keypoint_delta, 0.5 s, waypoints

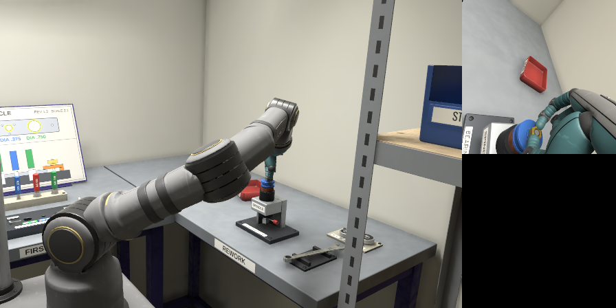R 113 325 1044, 0 100 -1, 6 1 100, 3, tips 15 28 91, 17 49 91, 6 38 53. Base. Camera 466, 1 24 97, 100 -4 0

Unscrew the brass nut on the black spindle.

R500500499507501499492501507t500498500i500501500m500500500 B500500500
